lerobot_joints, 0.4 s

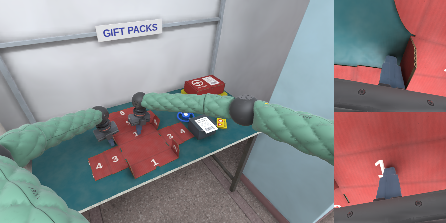R joints 74 -4 -91 43 86 -73 32, 947 198 16, -3 13 -99, 24 -96 -14, 0. L joints 85 43 -111 76 98 -59 44, 907 350 15, 4 -13 -99, 24 -96 14, 0. Torso joints 739. Base. Camera 148 303 773, 75 -26 -61, -32 -95 1
{"right_j1.pos": 74.3, "right_j2.pos": -3.7, "right_j3.pos": -91.4, "right_j4.pos": 42.8, "right_j5.pos": 85.8, "right_j6.pos": -73.4, "right_j7.pos": 32.0, "right_grip.pos": 0, "left_j1.pos": 85.3, "left_j2.pos": 43.3, "left_j3.pos": -111.5, "left_j4.pos": 75.9, "left_j5.pos": 98.3, "left_j6.pos": -58.8, "left_j7.pos": 44.1, "left_grip.pos": 0, "t1.pos": 739.0, "forward.pos": 0.0, "left.pos": 0.0, "turn_left.pos": 0.0}

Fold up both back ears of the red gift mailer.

{"right_j1.pos": 74.4, "right_j2.pos": 1.2, "right_j3.pos": -93.1, "right_j4.pos": 53.9, "right_j5.pos": 85.2, "right_j6.pos": -72.8, "right_j7.pos": 38.5, "right_grip.pos": 0, "left_j1.pos": 86.5, "left_j2.pos": 45.8, "left_j3.pos": -113.2, "left_j4.pos": 82.6, "left_j5.pos": 95.9, "left_j6.pos": -57.5, "left_j7.pos": 48.6, "left_grip.pos": 0, "t1.pos": 738.9, "forward.pos": -0.1, "left.pos": 0.1, "turn_left.pos": 0.0}
